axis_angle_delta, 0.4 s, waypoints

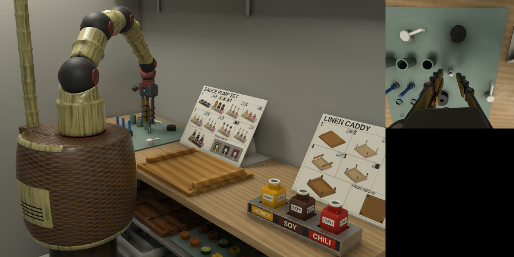R 720 298 85, -1 0 -100, -21 -98 0, 36. Base. Camera -938 -1148 664, 78 56 -28, 58 -82 0

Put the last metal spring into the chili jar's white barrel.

position: -0.2 -0.1 -3.3
